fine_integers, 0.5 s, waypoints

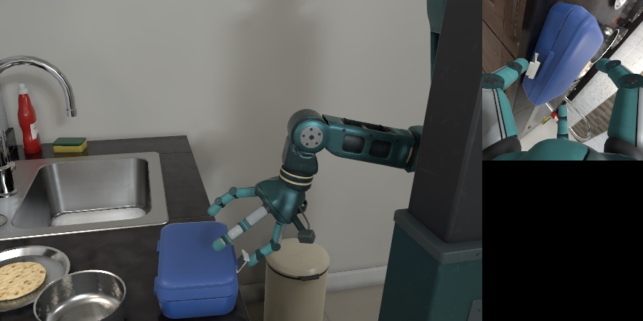R 130 313 94, 7 77 -63, 6 63 77, 119, tips 0 -68 152, 58 34 153, -58 34 153. Camera -542 452 525, 90 -21 -38, -22 -97 2
12958,31302,9358,1224,28043,13264,11857,0,-6807,15237,5826,3364,15274,-5837,3370,15274

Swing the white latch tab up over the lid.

13169,33136,10153,1203,28048,13237,11900,0,-6801,15252,5882,3345,15268,-5893,3352,15268
